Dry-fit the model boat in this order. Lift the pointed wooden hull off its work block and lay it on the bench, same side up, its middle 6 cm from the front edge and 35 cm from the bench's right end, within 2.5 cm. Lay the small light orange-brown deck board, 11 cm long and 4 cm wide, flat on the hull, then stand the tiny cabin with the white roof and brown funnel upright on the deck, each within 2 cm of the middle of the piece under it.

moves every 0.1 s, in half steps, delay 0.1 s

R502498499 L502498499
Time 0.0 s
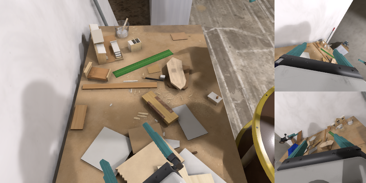C550 R595608454409523465475537590110e672525422 L491610305456521587577459549110e565523268

L506502509
L512508522
L518516543496502501500
L527528563492506500500
L536534579486510502500
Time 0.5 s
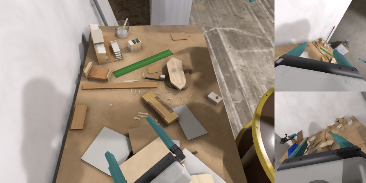C550 R595608454409523465475537590110e672525422 L495614314458524587578461549110e564522270

L540538587480514503483
L540540589476516502500
L540542589474518503500
L540542589472518503500
L542542588472518503500
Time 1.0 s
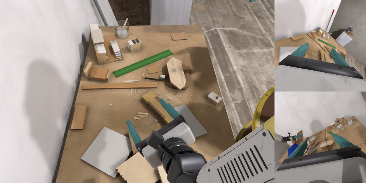C550 R595608454409523465475537590110e672525422 L505626339470542585586474543093e564518281

L542540586474518503500
L540540587473518501500
L540542587471518501500
L540542587472518503500
L539540585474518503500
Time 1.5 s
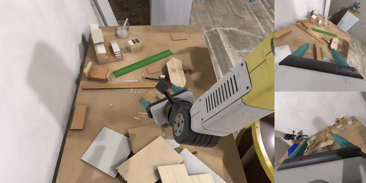C550 R595608454409523466475537590110e672525422 L516638364483563576593486533093e562517292

L539540585474518503500e478510543
L539540585474518503500
L539540583474518503500
L538538581474518503500
L538538579474516505500
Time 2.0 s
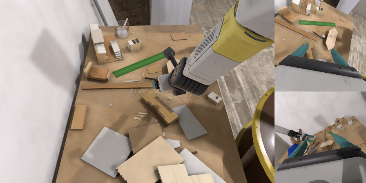C550 R595608454409523466475537590110e672525422 L526650388494580560598495518093e556521307

L535536576476514504500e495516597
L531534570480514501500e517510618
L530532566482512503500e532510626
L531534568484510502500e536516619
L531534568488508501500
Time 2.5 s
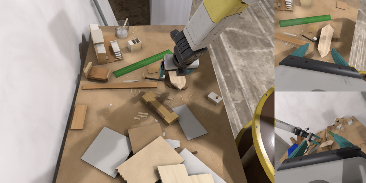C550 R595608454409523466475537590110e672525422 L535660408498590544600499505093e560524337

L525528553
L518518537498500501500
R501498496 L509508516
L503502505
hold
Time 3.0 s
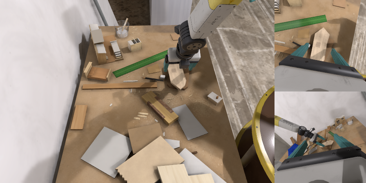C550 R596608454409523465475537590110e672525422 L539665418499591541600500504093e563528348

hold
hold
hold
L501498496
L500498494
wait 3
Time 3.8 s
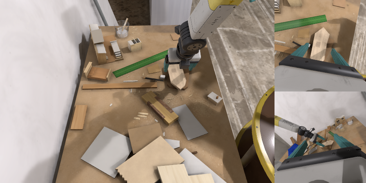C550 R596608454409523465475537590110e672525422 L539665417499591542600500504093e563528348

L499516502
L500534506
L498540507
L500534506501502502500
L501518502
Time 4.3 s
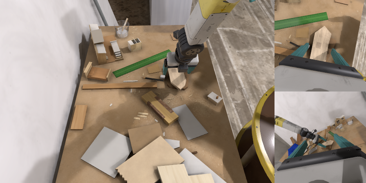C550 R595608454409523465475537590110e672525422 L538673419499591541600500503093e556534349

hold
hold
hold
L499500498500500500460
L499500498500500500460
L502498499500500500460
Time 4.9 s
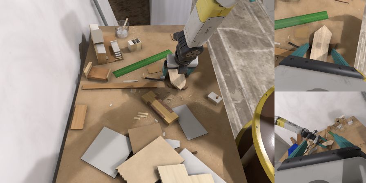C550 R596608454409523465475537590110e672525422 L538673419498591541600500503093e555535349

L501498498
L501500498500500500460
L501500498500500500460
L501496498500500500490
L501480498500500500490
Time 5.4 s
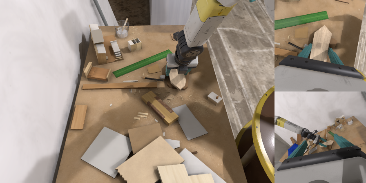C550 R596608454409523465475537590110e672525422 L538673419498591541600500503067e556535349

L499460498500500500490
L499448498
L501448498
L501468498
L499488498
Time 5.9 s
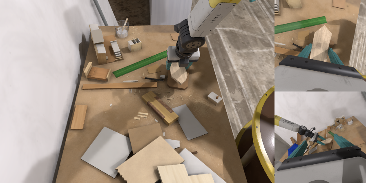C550 R596608454409523465475537590110e672525422 L538662419498591541600500503067e567527350

L499498498
hold
hold
hold
L524500506
L550500518
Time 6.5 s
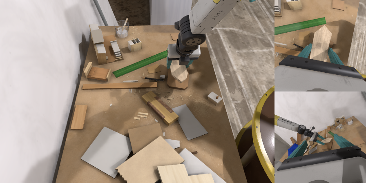C550 R595608454409523465475537590110e672525422 L540662420499591541600500503067e567526350

L576498527500502500500
L594500533502504499500
L596510534502506499500
L591524532500506500500
L566546522
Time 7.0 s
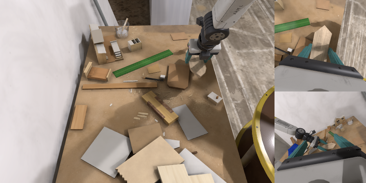C550 R596608454409523465475537590110e672525422 L564665429500591541600500499067e573527356

L538560511500502500500
L518550504
L506530500502500499514
L502514499502500499510
hold
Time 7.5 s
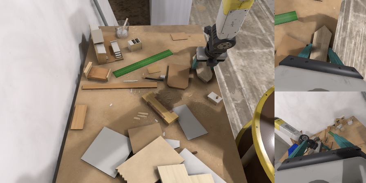C550 R596608454409523465475537590110e672525422 L569676431500591541600500499067e561538359

hold
hold
hold
hold
hold
L499482496
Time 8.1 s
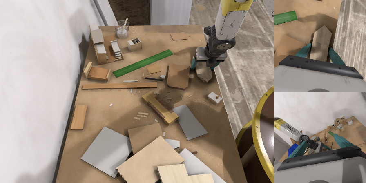C550 R596608454409523465475537590110e672525422 L569676431500591542600500498077e560538359

L497462495500500500490
L489440490
L475426484
L449434472
L425456458
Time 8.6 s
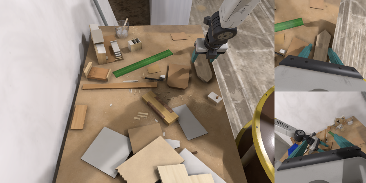C550 R596608454409523465475537589110e672525422 L563661428500591542600500498067e577524355

L410480450500500500500
L406496449e449506466
L404500449502500499500e446512467
L404500449e453512473
L406498451
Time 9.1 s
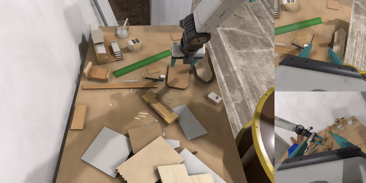C550 R596608454409523465475537590110e672525422 L537659415501591543600500498067e566524345

L406498449
L406500449
L406500451502500501500
L406500451
L406498449502498499500
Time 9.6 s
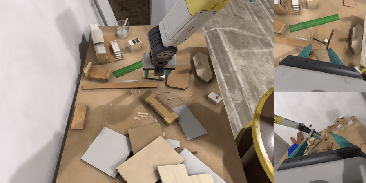C550 R595608454409523465475537590110e672525422 L511659401500590543600500498067e556529339

L406498449
L406500451
L406500451502500501500
L406500451
L406498451
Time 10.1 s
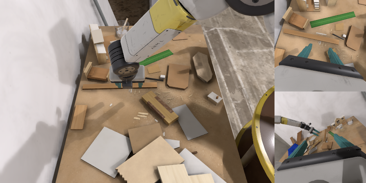C550 R595608454409523465475537590110e672525422 L484659388501590544600500499067e544537335

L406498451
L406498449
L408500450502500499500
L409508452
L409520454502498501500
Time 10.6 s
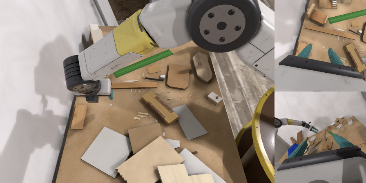C550 R595608454409523465475537590110e672525422 L458659374501589545600499499067e532553330

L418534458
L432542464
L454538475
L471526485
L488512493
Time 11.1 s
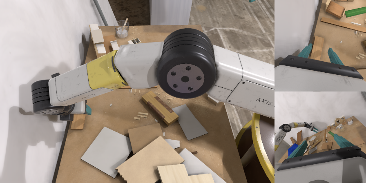C550 R595608454409523465475537590110e672525422 L441669366501589545600499499067e522574325

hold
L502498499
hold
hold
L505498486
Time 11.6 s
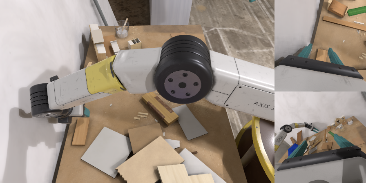C550 R595608454409523465475537590110e672525422 L441670366500589546600500499067e521575325

L509496471500502500500
L513496455
L515502448500502500500
L515516455
L514528467500502500500
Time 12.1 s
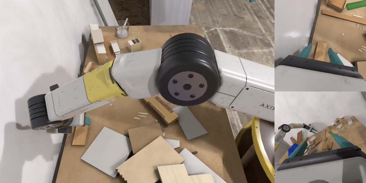C550 R595608454409523465475537590110e672525422 L443671355501589546600500498067e521570320

L510530485
L504524499
L503514503
hold
hold
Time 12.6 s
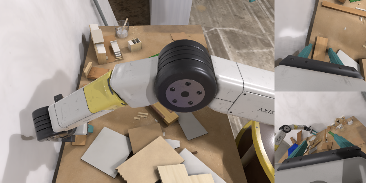C550 R595608454409523465475537590110e672525422 L444677353501589546600500497067e521573319

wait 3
L502496501
hold
L502498501
hold
hold
L502498499500500500460
L502498499500500500460
L502498499500500500460
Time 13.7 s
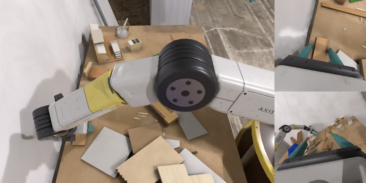C550 R595608454409523465475537590110e672525422 L444677354501589545600500497067e521573319

hold
L504498499500500500460
L501498498501500502490
L502494499501500502490
L502478499500500500490
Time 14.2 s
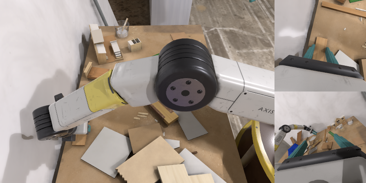C550 R595608454409523465475537590110e672525422 L444676354501589546600500497044e521572319

L502460499
L503448497
L504448499
L502468499
hold
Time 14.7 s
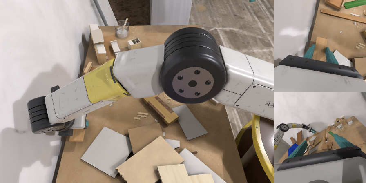C550 R595608454409523465475537590110e672525422 L445666354501589546600500497044e523565319

L501498498
hold
hold
hold
L520490511
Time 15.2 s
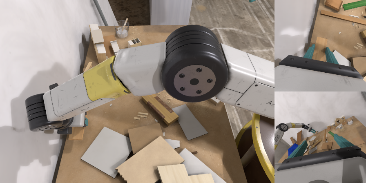C550 R595608454409523465475537590110e672525422 L445665354501589546600500497044e523566319

L542480524
L562474539
L577476548
L587482553
L592490556
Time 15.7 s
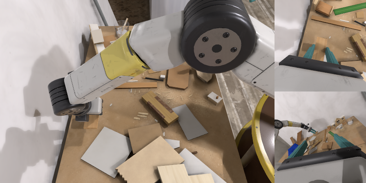C550 R595608454409523465475537590110e672525422 L462660365501589546600501498044e533548324

L592496556
L591498554
L592498556
L590498557
L589498555500498500500
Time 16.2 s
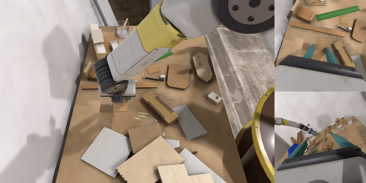C550 R595608454409523465475537590110e672525422 L487660381501589546600501498044e544535329

L591498554
L589498555
L590498557
L591498554
L591498554
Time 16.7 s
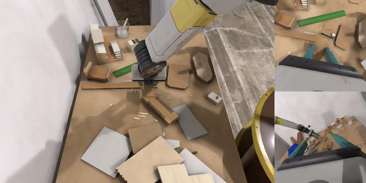C550 R595608454409523465475537590110e672525422 L512660397500589545600501498044e554528334

L590500557
L590500557499500498500
L591498554
L591498554
L589498555
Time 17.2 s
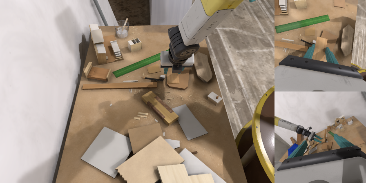C550 R596608454409523465475537590110e672525422 L537660413501589545600500498044e562525341

L589498555
L589500555
L589502555
L586512551502498499500
L578526545
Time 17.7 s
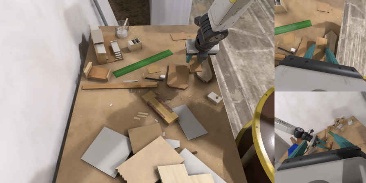C550 R596608454409523465475537590110e672525422 L561661428500589545600500499044e567526350

L554542531
L530550519
L513538509
L504522501502500499515
L501508498
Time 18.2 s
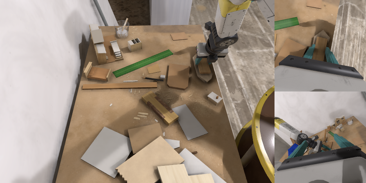C550 R596608454409523465475537590110e672525422 L570672434500589546600500500044e554539354

hold
hold
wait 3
L499500496
L498502494
hold
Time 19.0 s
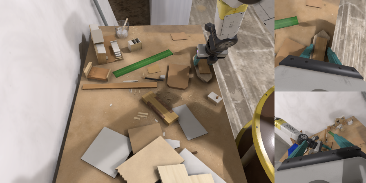C550 R596608454409523465475537590110e672525422 L569672434500589546600500500059e553540353

hold
hold
L500480494
L501462487
L502452468498494501500
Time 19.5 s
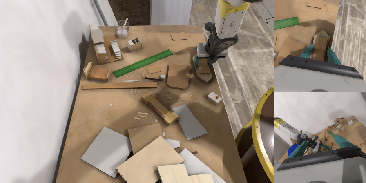C550 R596608454409523465475537589110e672525422 L569669432500589546600500500059e556536352

L504454447496486499500
L502468437493478498500
L501486434491470496500
L505498432491466496500
L505500432491466496500
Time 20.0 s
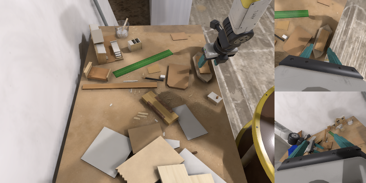C550 R596608454409523465475537589110e672525422 L570661416493592539597498522059e564525343

L502502431489466497500
L505504432489464497500
L505506432489466497500
L505508432491466496500
L504512431491466496500
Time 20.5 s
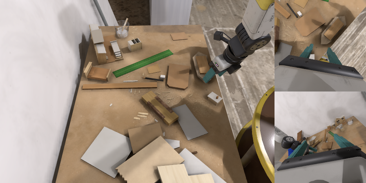C550 R596608454409523465475537589110e672525422 L571663398485595527584498553059e567521339

L505516432491470496500
L505516443493480498500
L505516455
L502510475498498501500
hold
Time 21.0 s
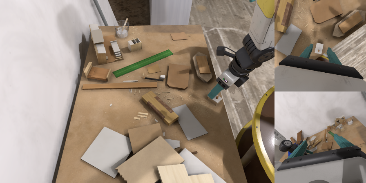C550 R596608454409523465475537590110e672525422 L572666385483597520575500566059e566521339

hold
hold
hold
L499518498500498500500
L499538498
L499544498
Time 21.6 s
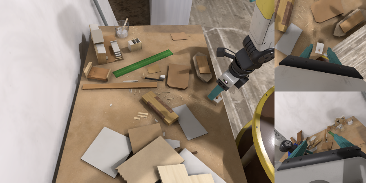C550 R596608454409523465475537590110e672525422 L572669385483597519574501567059e562525342

L499538496502500499500
L499522496
hold
hold
hold
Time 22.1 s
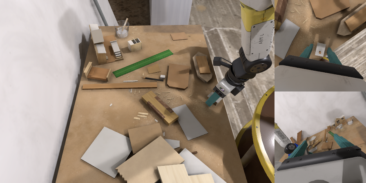C550 R596608454409523465475537590110e672525422 L572676385483597519574500567059e557531345

L499498498500500500460
L499498498500500500460
L501500498500500500460
L501500498
L501500498500500500460
L499498498500500500467
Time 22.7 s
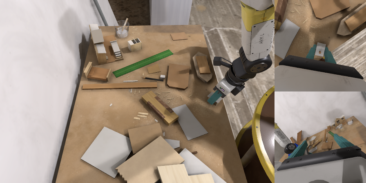C550 R596608454409523465475537590110e672525422 L572676385483597519574500567031e557531345

L499496498
L501480498
L501460498
L499448498
L499450498
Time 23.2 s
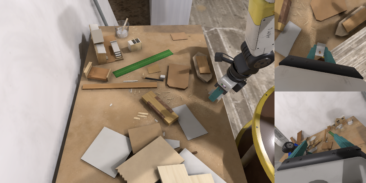C550 R596608454409523465475537589110e672525422 L572669385483597519574500567031e564523340

L501470498
hold
L499500498
hold
L501498502
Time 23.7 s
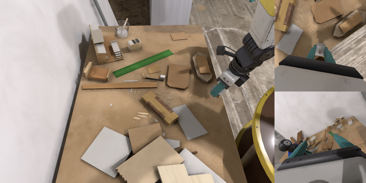C550 R596608454409523465475537590110e672525422 L572665385483597519574500567031e568519338

L499494519501504502500
L498490540501510502500
L497488552500522500500
L497488559502530499500
L498490563502534499500
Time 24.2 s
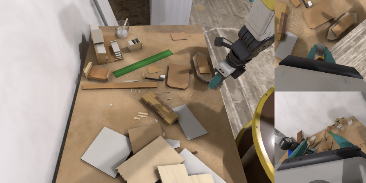C550 R596608454409523465475537590110e672525422 L571663397485597522584500555031e569520340

L498492563502534499500
L498494561500534500500e466528511
L498496561500534500500
L496498561502534499500
L498500563502536499500
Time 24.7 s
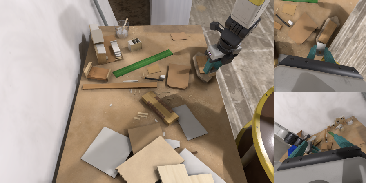C550 R596608454409523465475537590110e672525422 L570662414494597525597500525031e561527344

L498502563502534499500
L498506561502532499500
L497520552502524501500
L497532542501512502500
L499532527
